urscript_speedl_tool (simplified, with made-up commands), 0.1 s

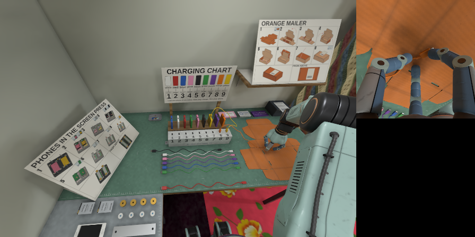R 553 672 423, 5 100 -1, 19 -2 -98, 27, tips 0 -16 147, 28 17 146, -14 8 146. Base. Camera 695, 0 71 71, 100 0 0

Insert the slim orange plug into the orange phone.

speedl(in_tool([0.007, 0.004, 0.004, 0.00, 0.00, 0.00]), a=5)
rq_move(207)
set_thumb([0.000, 0.000, 0.000])
set_index([0.000, 0.000, 0.000])
set_middle([0.000, 0.000, 0.000])
set_base([0.000, 0.000, 0.00])
